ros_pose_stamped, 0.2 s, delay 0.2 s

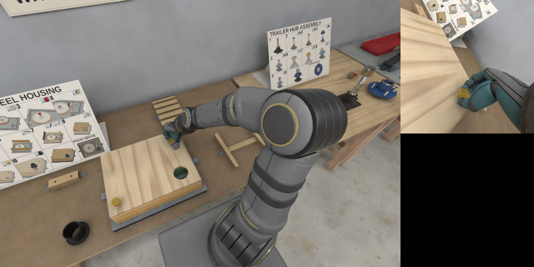R 449 40 902, 1 0 -100, 91 41 1, 16, tips 12 25 104, 19 54 105, 3 54 105. Base. Camera 9 128 1484, 57 -26 -78, -41 -91 0
pose: {position: {x: 0.4490, y: 0.0402, z: 0.9019}, orientation: {x: 0.545, y: 0.838, z: 0.004, w: 0.002}}
gripper: {position: 0.0164}
thumb: {thumb_x: 0.0120, thumb_y: 0.0251, thumb_z: 0.1038}
index: {index_x: 0.0186, index_y: 0.0545, index_z: 0.1048}
middle: {middle_x: 0.0031, middle_y: 0.0536, middle_z: 0.1050}
base: {forward: 0.0000, left: 0.0000, turn_left: 0.000}

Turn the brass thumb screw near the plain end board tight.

pose: {position: {x: 0.4493, y: 0.0399, z: 0.9023}, orientation: {x: 0.495, y: 0.869, z: 0.000, w: 0.003}}
gripper: {position: 0.0168}
thumb: {thumb_x: 0.0121, thumb_y: 0.0241, thumb_z: 0.1038}
index: {index_x: 0.0191, index_y: 0.0551, index_z: 0.1049}
middle: {middle_x: 0.0027, middle_y: 0.0545, middle_z: 0.1052}
base: {forward: 0.0000, left: -0.0002, turn_left: 0.000}
